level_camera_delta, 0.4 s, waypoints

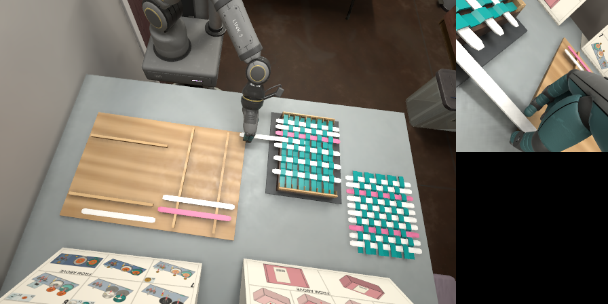R 99 665 292, -1 100 1, -16 0 -99, 12, tips 12 22 104, 13 57 105, 5 37 62. Base. Camera 690, 4 94 33, 100 -5 0

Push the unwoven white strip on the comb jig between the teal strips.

R500500500500500500492t501505500i500495500m500500500 B500500500
